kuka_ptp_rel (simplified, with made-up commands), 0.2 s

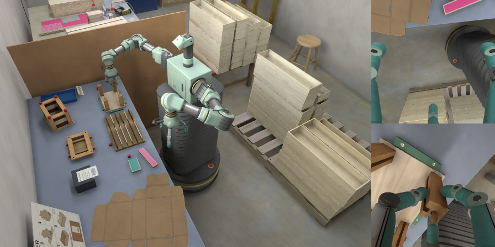R joints 98 88 -102 103 -123 104 -9, 361 -538 94, 0 0 -100, -99 14 0, 25, tips 0 -17 146, 19 11 147, -20 11 147. L joints 128 65 -99 111 -117 137 -79, 382 353 320, 0 0 -100, 24 -97 0, 142, tips 0 82 147, 71 -41 147, -71 -41 147. Torso joints 307. Base. Camera 911 1228 1444, -40 -57 -72, -82 58 0

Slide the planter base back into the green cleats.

R: PTP_REL {A1 -0.26, A2 0.16, A3 -0.11, A4 0.11, A5 0.01, A6 -0.65, A7 0.56}
R: GRIP(10.7)
